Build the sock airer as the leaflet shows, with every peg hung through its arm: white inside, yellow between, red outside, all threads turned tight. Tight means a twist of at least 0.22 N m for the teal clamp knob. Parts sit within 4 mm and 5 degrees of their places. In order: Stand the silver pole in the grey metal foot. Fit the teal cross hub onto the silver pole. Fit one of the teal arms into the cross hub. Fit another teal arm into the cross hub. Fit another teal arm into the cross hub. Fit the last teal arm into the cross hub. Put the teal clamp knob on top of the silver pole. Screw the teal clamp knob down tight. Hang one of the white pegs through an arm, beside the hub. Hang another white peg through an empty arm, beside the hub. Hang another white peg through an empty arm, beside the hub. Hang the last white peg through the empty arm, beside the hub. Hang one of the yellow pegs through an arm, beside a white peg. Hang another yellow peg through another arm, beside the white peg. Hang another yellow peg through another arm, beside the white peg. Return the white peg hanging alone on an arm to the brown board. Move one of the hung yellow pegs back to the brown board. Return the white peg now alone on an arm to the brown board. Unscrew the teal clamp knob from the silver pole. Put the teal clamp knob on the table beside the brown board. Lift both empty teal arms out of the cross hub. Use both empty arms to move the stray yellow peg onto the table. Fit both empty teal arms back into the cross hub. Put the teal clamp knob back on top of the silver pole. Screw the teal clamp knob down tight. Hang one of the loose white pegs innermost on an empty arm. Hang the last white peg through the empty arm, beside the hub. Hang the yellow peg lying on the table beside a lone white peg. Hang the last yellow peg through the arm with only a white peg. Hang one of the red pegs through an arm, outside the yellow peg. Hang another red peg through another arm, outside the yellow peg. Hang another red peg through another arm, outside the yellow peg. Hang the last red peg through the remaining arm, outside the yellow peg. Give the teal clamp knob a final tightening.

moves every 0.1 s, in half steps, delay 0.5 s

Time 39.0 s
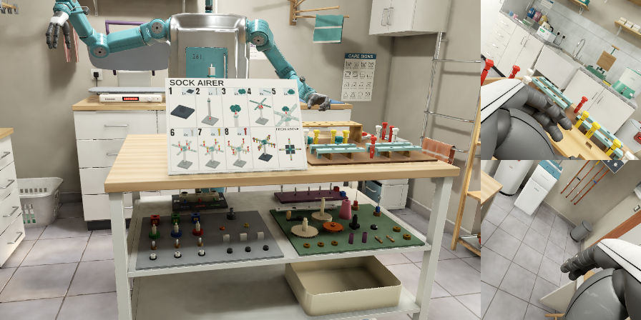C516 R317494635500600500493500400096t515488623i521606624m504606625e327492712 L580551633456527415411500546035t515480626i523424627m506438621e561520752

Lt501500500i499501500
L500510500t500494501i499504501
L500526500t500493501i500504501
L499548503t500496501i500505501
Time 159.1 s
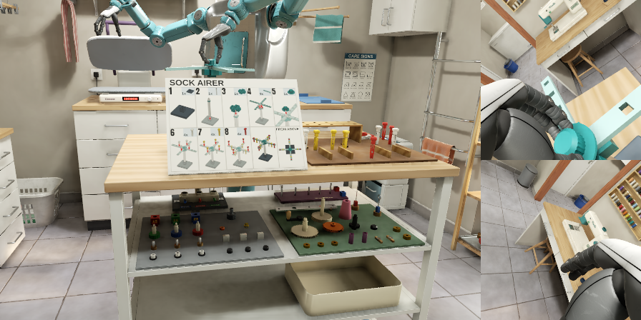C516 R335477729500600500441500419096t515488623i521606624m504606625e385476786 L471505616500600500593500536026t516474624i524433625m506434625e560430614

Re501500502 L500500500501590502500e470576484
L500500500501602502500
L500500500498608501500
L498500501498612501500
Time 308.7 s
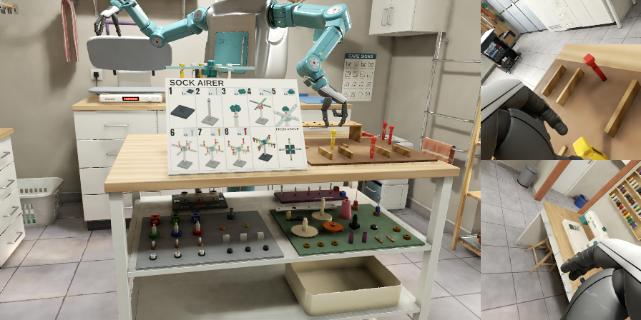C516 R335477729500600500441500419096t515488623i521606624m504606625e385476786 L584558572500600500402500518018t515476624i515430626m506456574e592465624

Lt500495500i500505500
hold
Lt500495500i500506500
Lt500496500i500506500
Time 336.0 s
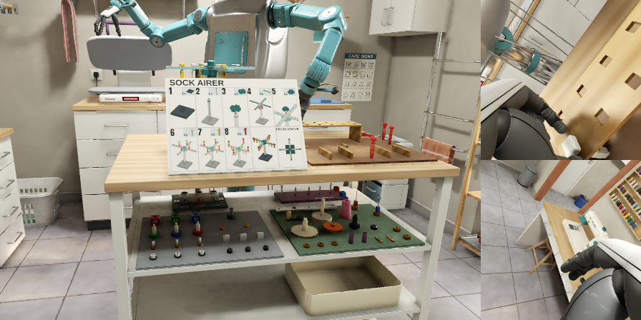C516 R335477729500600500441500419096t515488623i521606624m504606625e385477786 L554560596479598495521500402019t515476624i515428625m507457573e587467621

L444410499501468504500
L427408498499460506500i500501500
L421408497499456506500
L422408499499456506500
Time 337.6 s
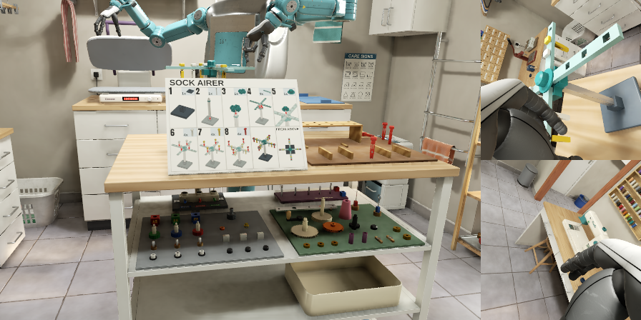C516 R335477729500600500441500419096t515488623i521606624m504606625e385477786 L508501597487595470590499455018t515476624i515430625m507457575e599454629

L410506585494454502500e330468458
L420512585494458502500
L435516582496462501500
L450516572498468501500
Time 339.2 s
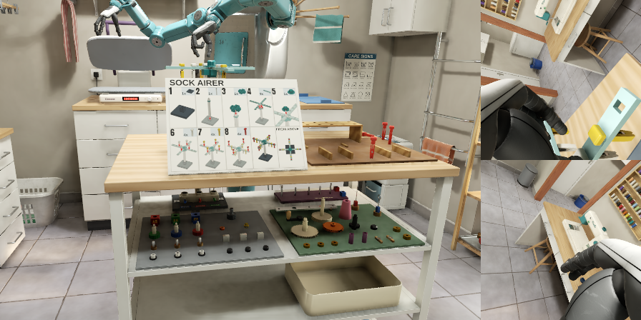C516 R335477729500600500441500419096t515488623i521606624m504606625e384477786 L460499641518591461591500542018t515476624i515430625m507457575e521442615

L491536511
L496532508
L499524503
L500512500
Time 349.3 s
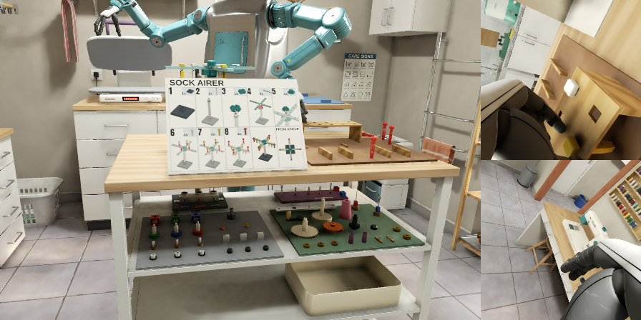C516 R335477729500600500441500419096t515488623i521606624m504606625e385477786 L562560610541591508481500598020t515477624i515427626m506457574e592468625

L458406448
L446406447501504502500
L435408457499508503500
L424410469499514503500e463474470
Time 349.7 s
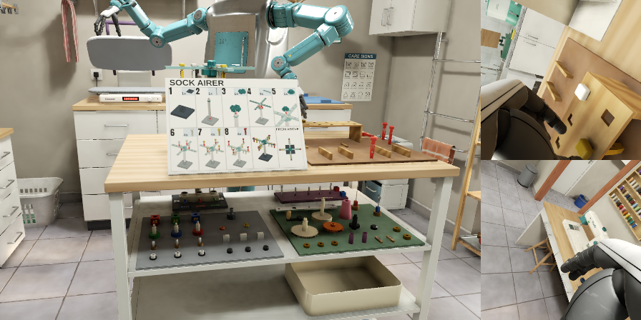C516 R335477729500600500441500419096t515488623i521606624m504606625e385477786 L561553609541591508481500598019t515477624i515428626m506457574e595465627

L414414483499518506500e456472467
L405422499500522507500e452480467
L401432514500526507500e449484467
L397442526499530510500e440480468
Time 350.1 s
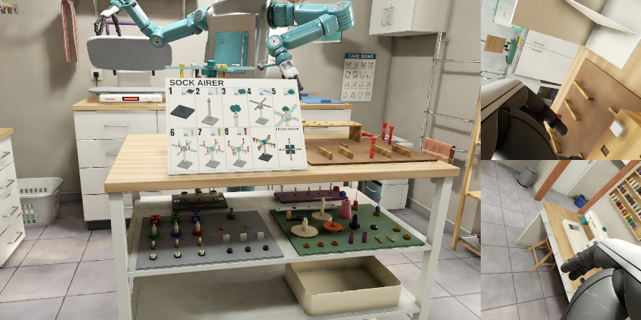C516 R335477729500600500441500419096t515488623i521606624m504606625e385477786 L552534599540591508482499598018t515477624i515430626m506457574e596461627

L395448534499532510500e438478469
L395450537502532511500e431476472
L395452537502534511500e430476477
L395452537502534511500e427474481
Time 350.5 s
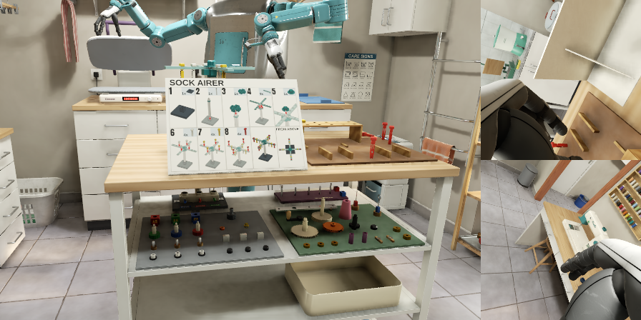C516 R335477729500600500441500419096t515488623i521606624m504606625e385477786 L534516595537593503495499600018t515477624i515430626m506457574e587456620

L396452538503534512500
L395456544506538513500
L395466548507544514500
L402482556510552515500
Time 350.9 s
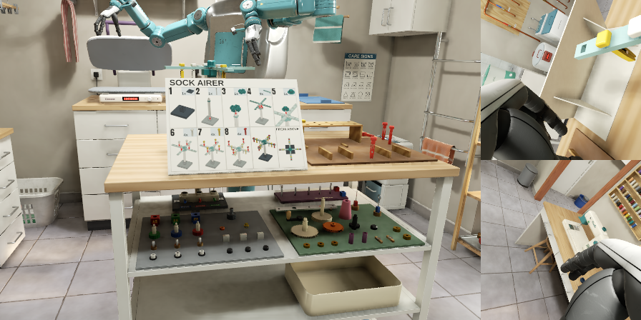C516 R335477729500600500441500419096t515488623i521606624m504606625e385477786 L512504601531595495517500598018t515477624i515430626m506457574e573451614

L413498561511558517500e476506497
L432514557513558516500e490512499
L451524552513554513500
L468530543512544511500
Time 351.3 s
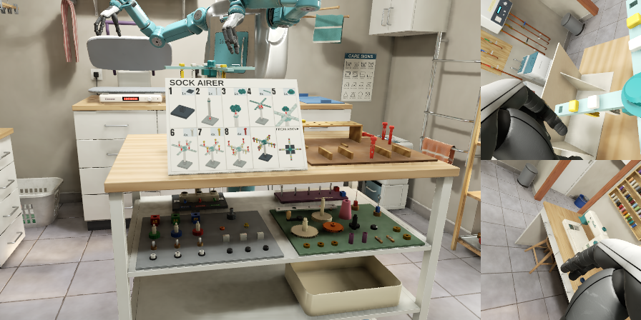C516 R335477729500600500441500419096t515488623i521606624m504606625e385477786 L490494610521597491542500591018t515477624i515430626m506457574e559446610

L482528534510534508500
L491522523508524504500
L494516513505516504500
L497508507504508502500
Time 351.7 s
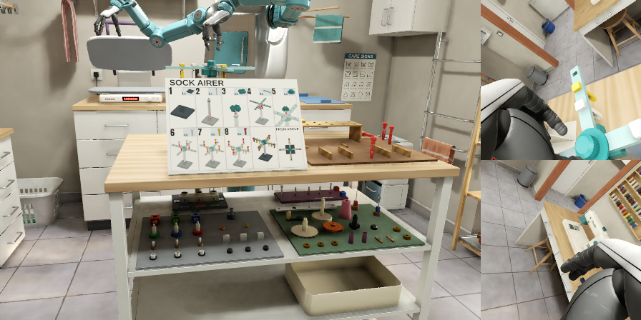C516 R335477729500600500441500419096t515488623i521606624m504606625e385477786 L470493622508599492574500567018t515477624i515430626m506457574e552447610

hold
hold
hold
L496510508
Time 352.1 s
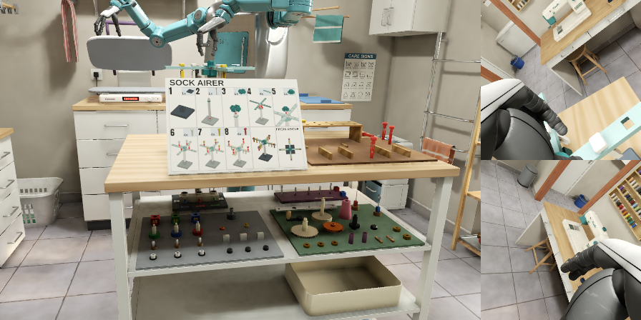C516 R335477729500600500441500419096t515488623i521606624m504606625e385477786 L465498630501600498589500545018t515477624i515430626m506457574e553452609

L488522515500502500500
L488532515
L492534510500502500500
L496530505
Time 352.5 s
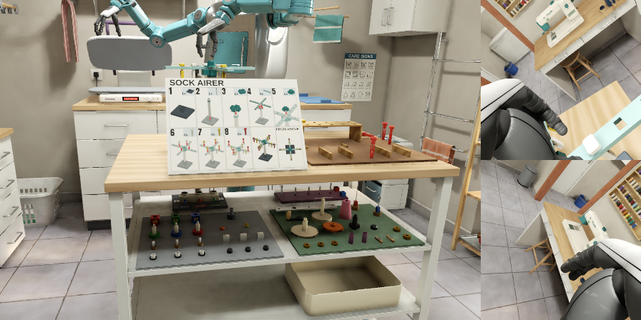C516 R335477729500600500441500419096t515488623i521606624m504606625e385477786 L465499630500600500591500542018t515477624i515430626m506457574e554453609

L498522501
L500512500
hold
hold
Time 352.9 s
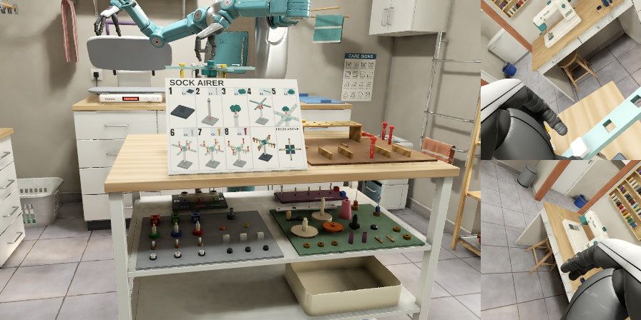C516 R335477729500600500441500419096t515488623i521606624m504606625e385477786 L463504633500600500591500541018t515477624i515430626m506457574e551455609

Lt500497500i500505500
Lt500495500i500507500
Li500507499
Lt500495500i501508499
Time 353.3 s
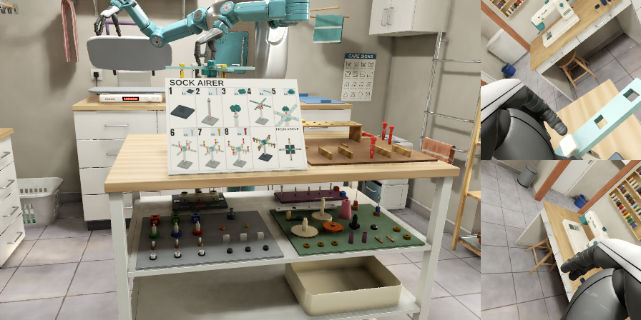C516 R335477729500600500441500419096t515488623i521606624m504606625e385477786 L463508633500600500591500541018t515477624i515430626m506457574e550458609

Lt500496500i501507500
Lt500496500i501505500
Lt500497499i500502499
Lt501493498i501505497m500500498
Lt501490497i502509496m500500497
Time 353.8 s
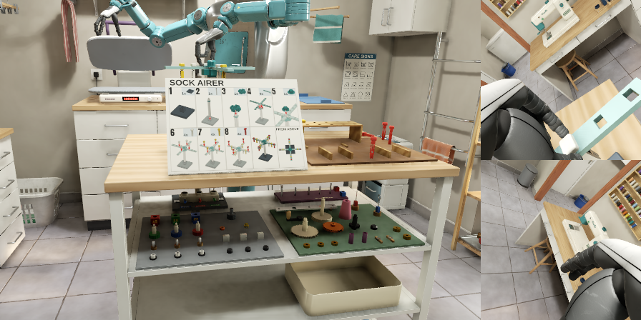C516 R335477729500600500441500419096t515488623i521606624m504606625e385477786 L463508633500600500591500541011t515473624i515436626m506457574e550458609

hold
Lt500490497i501510497m500500497
Lm500500497
Lm500500497
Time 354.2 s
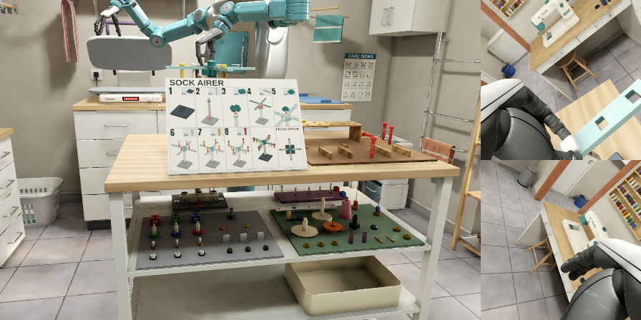C516 R335477729500600500441500419096t515488623i521606624m504606625e385477786 L463508633500600500591500541008t515471625i516439626m506457574e550458609

hold
Lt501491498m500500497
hold
L500490500
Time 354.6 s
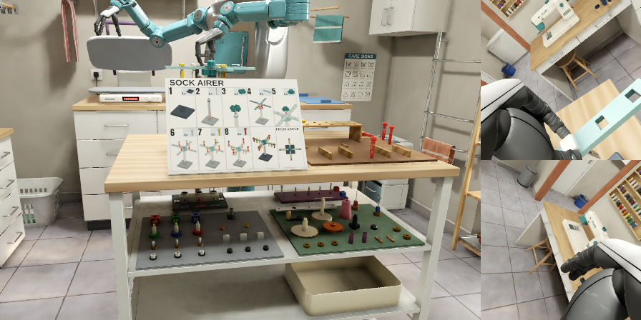C516 R335477729500600500441500419096t515488623i521606624m504606625e385477786 L463508633500600500591500541007t516470624i516439625m506457571e550458609

L500474500m500500497
L500456500
L500442500e500462500
L500434500m500499498e498458501
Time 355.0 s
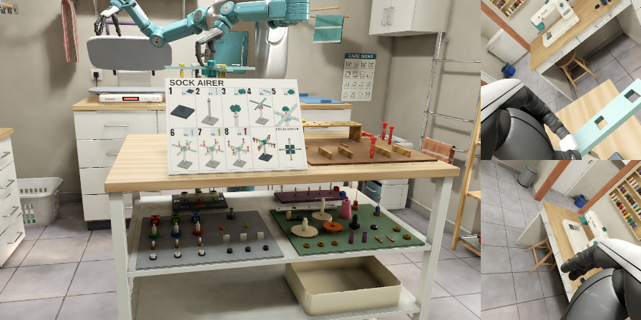C516 R335477729500600500441500419096t515488623i521606624m504606625e385477786 L463508633500600500591500541007t515470624i516439625m507456568e550458609

Re500500500 L500432500e499458503
L509432489502504499500
L523432470505508497500
L549446451508506494500
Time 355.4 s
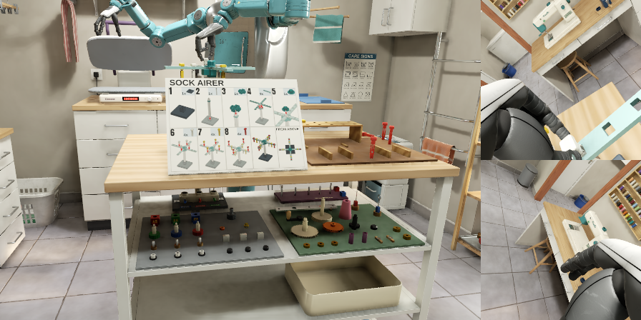C516 R335477729500600500441500419096t515488623i521606624m504606625e385477786 L463502633500600500591500541007t515470624i516440625m507456565e550455609

L576474437509500492500
L595502434509492492500
L605520437510484493500
L606532443510478493500
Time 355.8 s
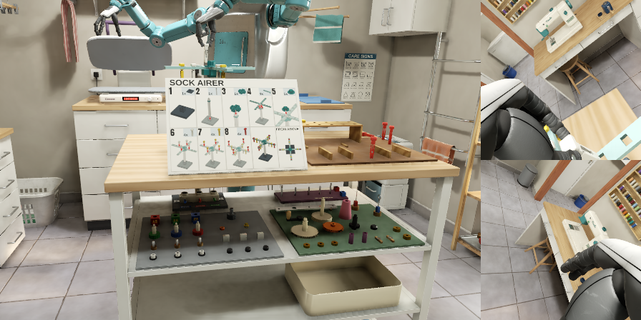C516 R334477729500600500441500419096t515488623i521606624m504606625e385477786 L464487632501600500592499539007t515470624i516440625m507455563e552447610

L605540449508474494500
L604544450505472497500
L604546450504468499500
L605550452504466499500
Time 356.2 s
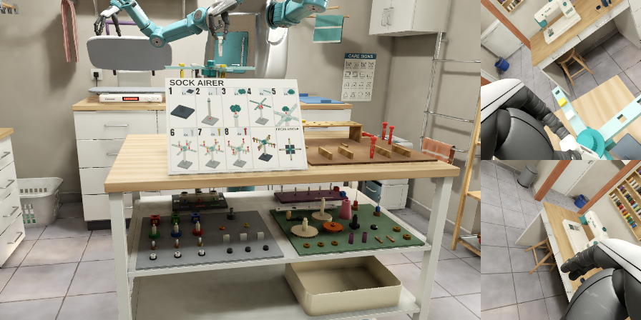C516 R335477729500600500441500419096t515488623i521606624m504606625e385477786 L481483619505600507591492541007t515470624i516440625m507455563e568447612

L605552452501462502500
L603554453499460503500
L602556458498458504500
L602560465495456503500e553504573
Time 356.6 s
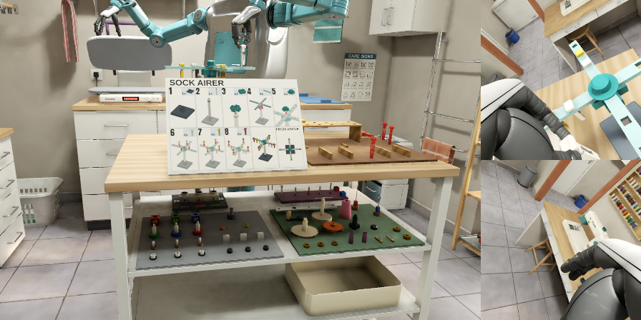C516 R335477729500600500441500419096t515488623i521606624m504606625e385477786 L503491608505599514581488557007t515470624i516440625m507455563e590452622

L603564474494454502500e546504573
L601568485493452500500t502490497e537502566
L600570495492452498500e530494562
L598574506492452496500e526498557
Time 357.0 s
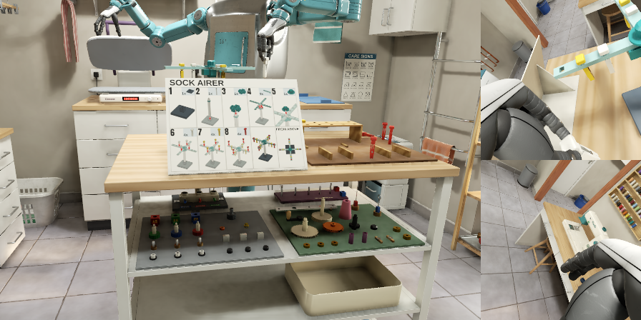C516 R335477729500600500441500419096t515488623i521606624m504606625e385477786 L525503598499599516563488577007t515470624i516440625m507455563e606454637

L597576515493452493500
L587572519492456491500
L578566520494460492500
L567556518496464493500
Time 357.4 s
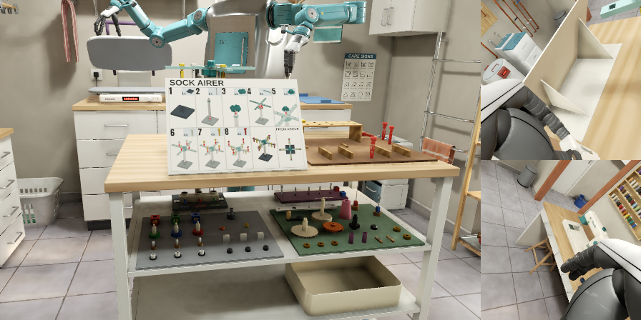C516 R335476729500600500441500419096t515488623i521606624m504606625e384477786 L546516594493599510533492594007t515470624i516440625m507455563e616454652

L556546515496470493500
L541534511498478494500
L526524507499486496500
L514514503499492498500
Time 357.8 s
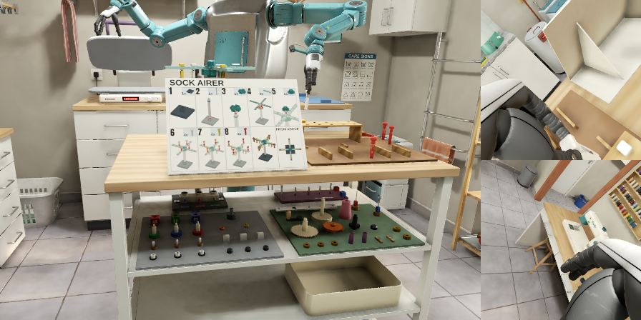C516 R335477729500600500441500419096t515488623i521606624m504606625e385477786 L565532596496600503501497600007t516470624i516440625m507455563e620454662

hold
hold
hold
L501504502502506499500
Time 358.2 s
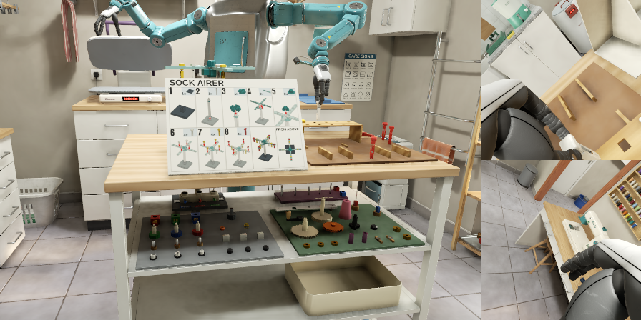C516 R335477729500600500441500419096t515488623i521606624m504606625e385477786 L576541599499600501481499598007t516470624i516440625m507455563e621456665

L501510502503510498500
L501512502
L500514500e501508497
L502512499
L500510500
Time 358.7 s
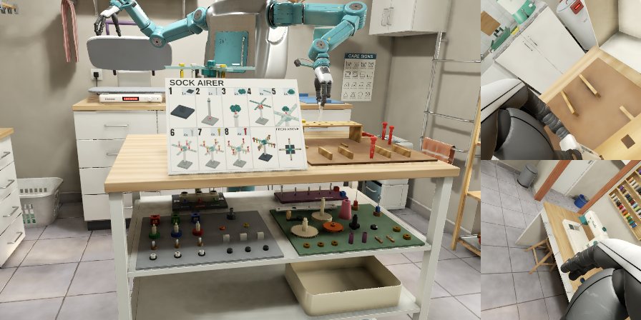C516 R335477729500600500441500419096t515488623i521606624m504606625e385476786 L577542599499600500479500598007t516470624i516440625m507455563e621456665

hold
L500502500
hold
hold
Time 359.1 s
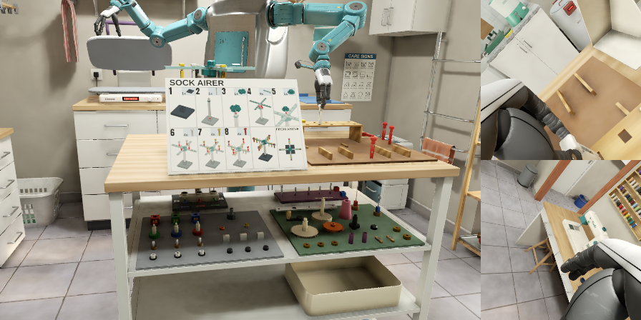C516 R335477729500600500441500419096t515488623i521606624m504606625e385477786 L578544600501600502483498599007t516470624i516440625m507455563e620457664

L500512500
L500526500e494500480
L500538500e488498465
L500546500e483496456
L498546501e480500453
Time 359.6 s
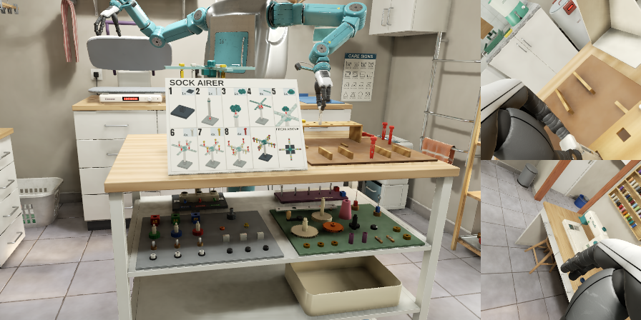C516 R335477729500600500441500419096t515488623i521606624m504606625e385477786 L578546600500600502483498599007t516470624i516440625m507455563e620457663

L498542501e481500457
L500530500e485500467
L500518500e490500478
L500508500t500491498
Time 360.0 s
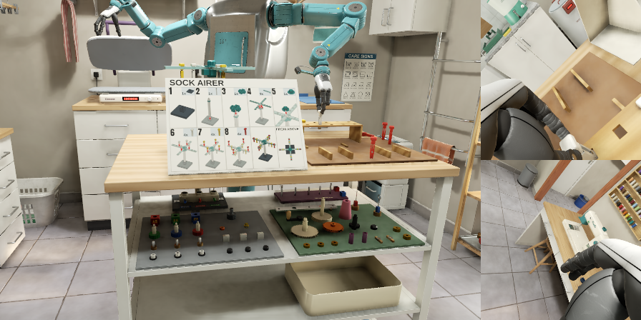C516 R335477729500600500441500419096t515488623i521606624m504606625e385477786 L578551600501600502483498598007t516470624i516440625m507455563e619457659

hold
hold
L500502500t500495499i501505499
Lt501500500i500499500
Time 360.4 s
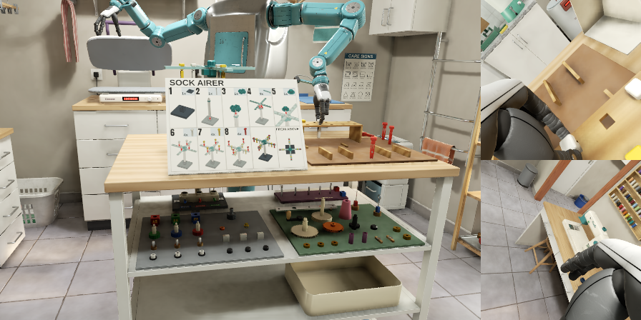C516 R335477729500600500441500419096t515488623i521606624m504606625e385477786 L578559600500600502483498599007t516470624i516440625m507455563e615457651

Lt501501500
Li500498500
Lt500502500i500497500
Lt500502499i500496500
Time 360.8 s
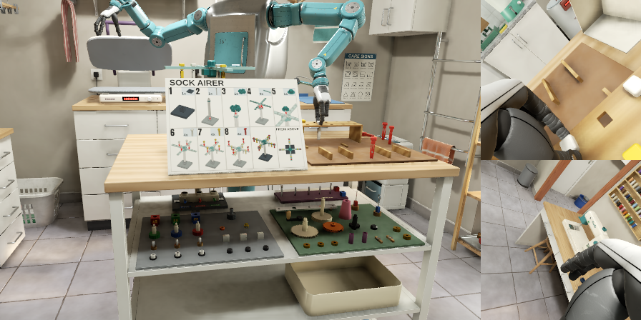C516 R335477729500600500441500419096t515488623i521606624m504606625e385477786 L578560600500600502483499598007t516470624i516440625m507455563e614457649

Lt499505500i499491501m500501504
Lt499505500i499490501
Lt499502500i499490501m500501508
Li499492500
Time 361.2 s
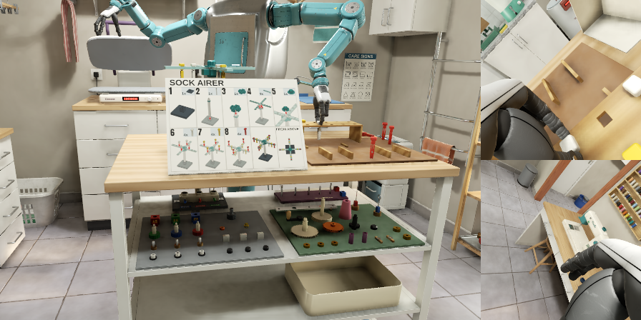C516 R335477729500600500441500419096t515488623i521606624m504606625e385477786 L578560600500600502483499598010t516472624i516439625m507455563e614457649

Li500499500m499500506
Lt500499500i500503500
hold
Lm500500502
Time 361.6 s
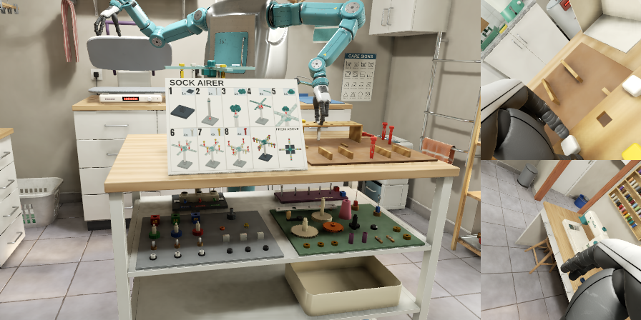C516 R335477729500600500441500419096t515488623i521606624m504606625e385477786 L577560600500600502483499599016t516476624i515434625m507456566e614457649

hold
L500498500
L500488500
Re500498500 L500474500e506484513
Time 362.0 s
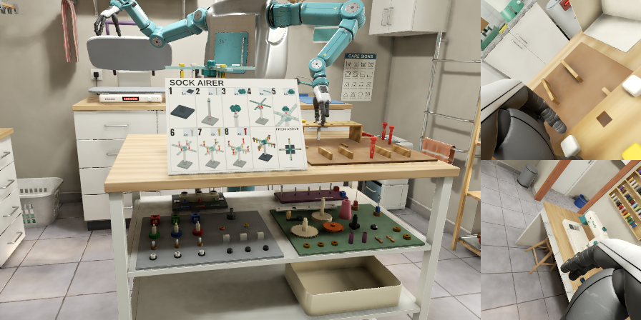C516 R335477729500600500441500419096t515488623i521606624m504606625e385477786 L578560600500600502483498598019t515477624i515428625m506457573e614457649

L500462500
L500460500
L500468500
L500478500
L500488500
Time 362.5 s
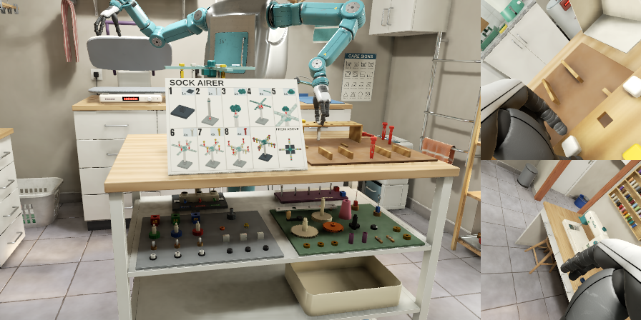C516 R335477729500600500441500419096t515488623i521606624m504606625e385477786 L578559600501600502483498599018t515476624i515430625m506457574e615457650

hold
hold
hold
Lt500501500i500498500
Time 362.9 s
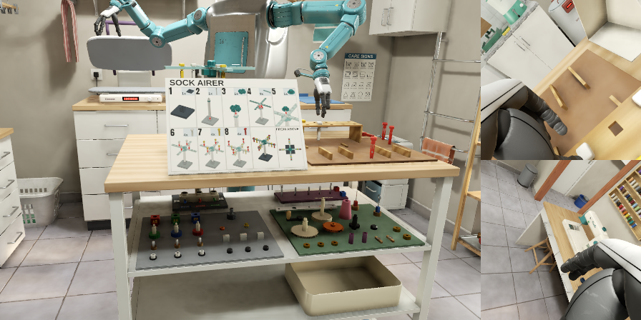C516 R335477729500600500441500419096t515488623i521606624m504606625e385477786 L578552600500600502483499598018t515476624i515430625m506457574e617453655

Lt500509502i501490502m500499510
Lt500521502i503479502m499486534
Lt500530500i507471500m499457548
Lt500526498i504477498m500442539
Lt500518497i506485497m502450518
Lm501475502
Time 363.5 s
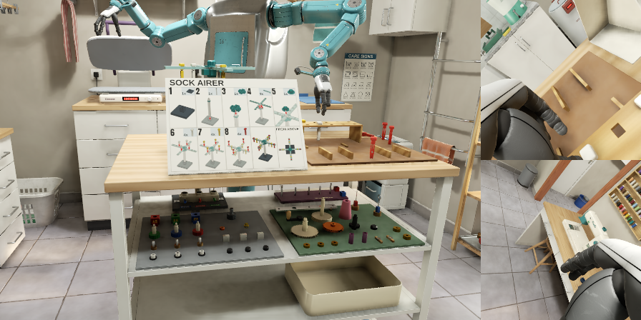C516 R335477729500600500441500419096t515488623i521606624m504606625e385477786 L578550600500600502483498598018t515476624i515430625m506457574e617453656

Li503497499m501489499
hold
Lm500497500
hold
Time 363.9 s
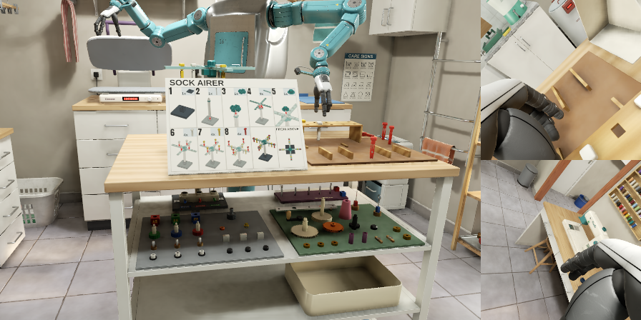C516 R335477729500600500441500419096t515488623i521606624m504606625e385476786 L578550600500600502483498598078t515504625i520401626m505422623e617453656

hold
hold
hold
hold
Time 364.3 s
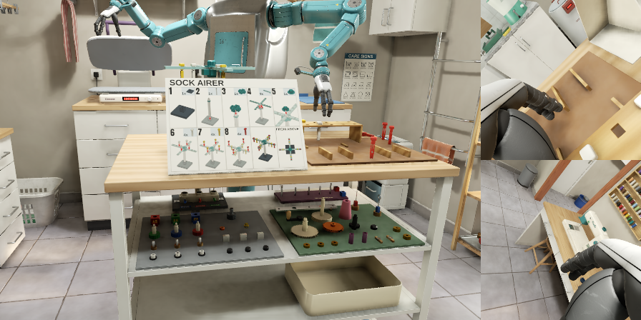C516 R335477729500600500441500419096t515488623i521606624m504606625e385476786 L578550600500600502483498599096t515512623i524396625m506394625e617453656

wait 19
L488492501500510500500t500492502i500502501m500502500
L473482503500520500500t500487502i500508501m500508500
L457466507500534500500t500484501i500511500m500512500
L442456510500546500500t500488500i500510500m500512500
L428446512500558500500t500490500i500509499m500512500
L420438513500566500500t500488500i500511500m500512500
L415434513500568500500t500493500i500511500m500512500
L412434513501570502500t500495500i500511500m500512500
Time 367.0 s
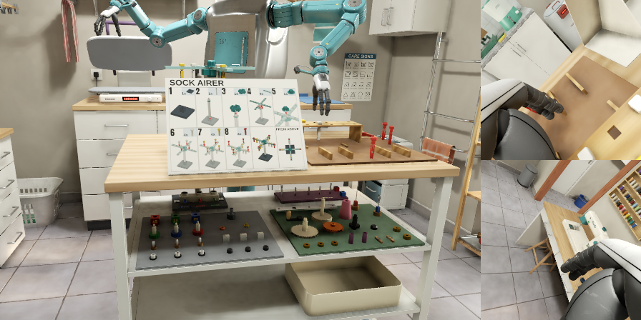C516 R335477729500600500441500419096t515488623i521606624m504606625e385477786 L575548600501600502490498599094t515506624i524399626m506396625e618452656

L414436512501570502500t500497500i500505500m500505500
L414436512498570501500i500504500m500505500e484478472
L414436512500570500500t500497500e482492466
L414436512500568500500t500499500m500501500e484510462
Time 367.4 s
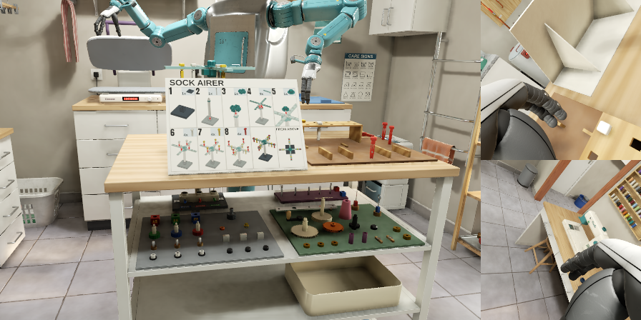C516 R335477729500600500441500419096t515488623i521606624m504606625e385477786 L561537602502600501529498596064t515491625i524413625m506412625e618447658

L415436513501568502500t500495499i500504499m500503499
L415434513501570502500t500499500i500501500m500501500
L415438513501572502500t500499500i500499500
L417442512501570502500m500499500
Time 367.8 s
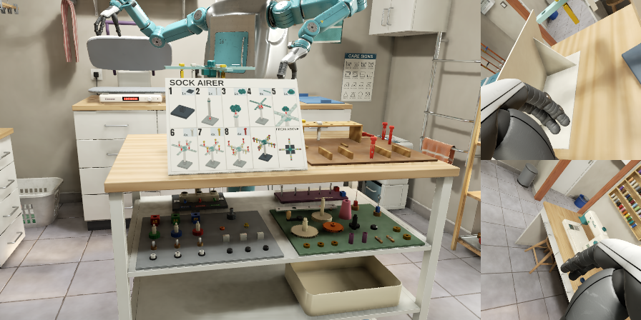C516 R335477729500600500441500419096t515488623i521606624m504606625e385476786 L543524605502600500572499570048t515485625i524422625m506421625e615441653

L424448512501570502500i500499500m500499500
L428456512500570500500
L435466510500568500500
L441474508500568500500
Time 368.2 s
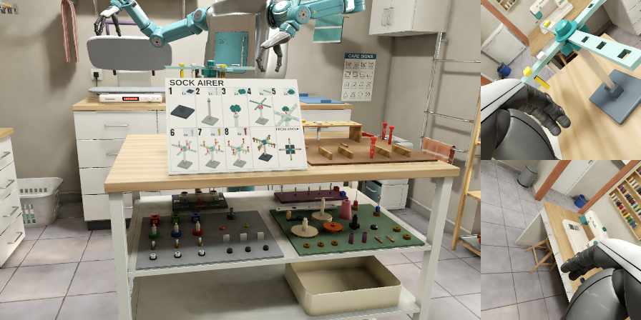C516 R335477729500600500441500419096t515488623i521606624m504606625e385476786 L525510608502600499596499527042t515482624i524426625m506425625e611446644

L447482507500568500500e396530445
L452490508499568498500e401520456
L457498507499568498500e402514465
L460504505500568500500e405512472
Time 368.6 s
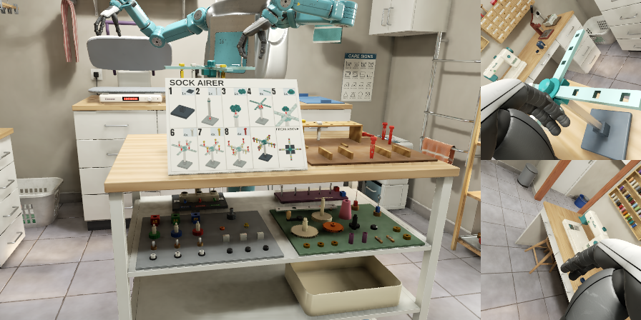C516 R335477729500600500441500419096t515488623i521606624m504606625e385476786 L509499610500600499597499476044t515483624i524424625m506424625e597461627

L461508507500568500500e403506478
L463508506500570500500e407494483
L463508506500570500500e413472486
L463508506499568498500e418458490
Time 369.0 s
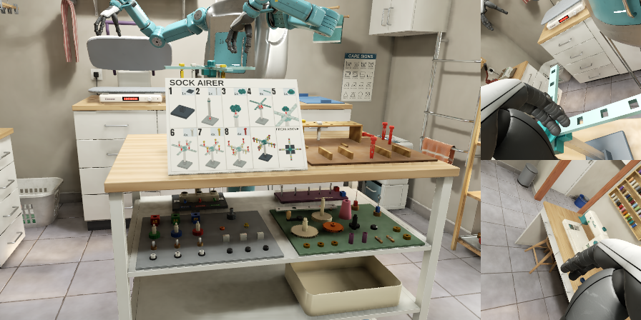C516 R335477729500600500441500419096t515488623i521606624m504606625e385476786 L497494612500600499573500432044t515483624i524424625m506424625e575468616

L463506506497568499500e420454496
L463506506500568500500e419452501
L463506506500568500500e421450507
L463508506500566500500e422452513
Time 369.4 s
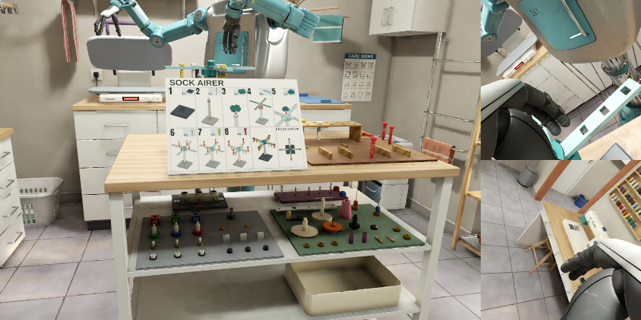C516 R335477729500600500441500419096t515488623i521606624m504606625e385476786 L489496613499600500531500405044t515483624i524424625m506424625e556469611

L466506506498562501500e432458517
L470506506498556501500e436458519
L476504504500546500500e450462519
L479502502500536500500e462470516
